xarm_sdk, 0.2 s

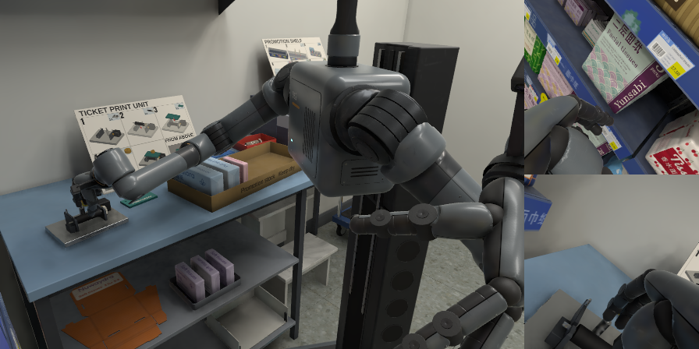R 670 -209 74, 19 -21 -96, 58 -76 28, 35, tips 17 21 124, 26 72 125, 6 73 124, -13 40 67. L 226 536 349, 87 -28 -40, -11 -91 41, 96, tips 17 13 122, 29 -106 123, 6 -107 125, -18 -107 121. Camera 367 745 542, -18 -90 -39, -98 19 0
right.set_servo_cartesian([669.9, -208.8, 73.6, 163.6, -1.5, 38.0])
right.set_gripper_position(309)
right.move_thumb(16.6, 21.4, 123.8)
right.move_index(25.8, 72.1, 124.7)
right.move_middle(5.6, 73.5, 124.4)
right.move_ring(-13.1, 40.3, 66.7)
left.set_servo_cartesian([226.2, 536.1, 348.7, 134.0, -55.1, 33.6])
left.set_gripper_position(850)
left.move_thumb(16.8, 12.6, 122.0)
left.move_index(29.1, -106.0, 123.5)
left.move_middle(5.6, -106.9, 124.6)
left.move_ring(-18.0, -107.0, 121.0)

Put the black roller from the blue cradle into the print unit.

right.set_servo_cartesian([669.0, -208.5, 81.5, 163.6, -1.3, 38.0])
right.set_gripper_position(305)
right.move_thumb(16.7, 21.4, 123.8)
right.move_index(26.1, 72.2, 124.7)
right.move_middle(5.6, 72.5, 124.4)
right.move_ring(-13.3, 40.3, 66.8)
left.set_servo_cartesian([226.0, 536.2, 348.7, 134.0, -55.1, 33.6])
